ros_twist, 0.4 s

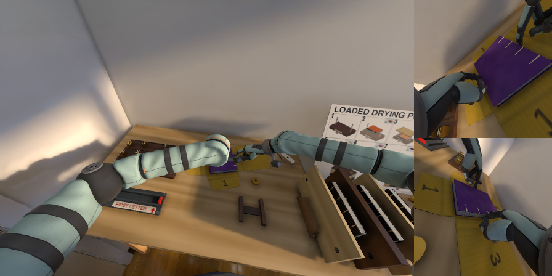R 533 -250 826, -3 14 -99, 72 69 8, 0, tips 27 66 80, 25 92 102, 5 34 53. L 510 -75 839, -13 5 -99, -99 -11 13, 0, tips 28 -65 80, 24 -92 102, 5 -34 54. Base. Head -8 32. Camera 182 -15 1317, 72 -12 -68, -14 -99 3

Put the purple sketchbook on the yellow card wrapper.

right_twist: {linear: {x: -0.001, y: -0.018, z: -0.001}, angular: {x: 0.00, y: 0.00, z: 0.00}}
right_gripper: {position: 0.000}
right_thumb: {thumb_x: 0.000, thumb_y: 0.000, thumb_z: 0.000}
right_index: {index_x: 0.000, index_y: 0.000, index_z: 0.000}
right_middle: {middle_x: 0.000, middle_y: 0.000, middle_z: 0.000}
left_twist: {linear: {x: 0.001, y: 0.015, z: 0.000}, angular: {x: 0.00, y: 0.00, z: 0.00}}
left_gripper: {position: 0.000}
left_thumb: {thumb_x: 0.000, thumb_y: 0.000, thumb_z: 0.000}
left_index: {index_x: -0.002, index_y: 0.001, index_z: 0.001}
left_middle: {middle_x: 0.000, middle_y: 0.000, middle_z: 0.000}
cmd_vel: {linear: {x: 0.000, y: 0.000}, angular: {z: 0.000}}
head: {pan: 0.00, tilt: 0.00}
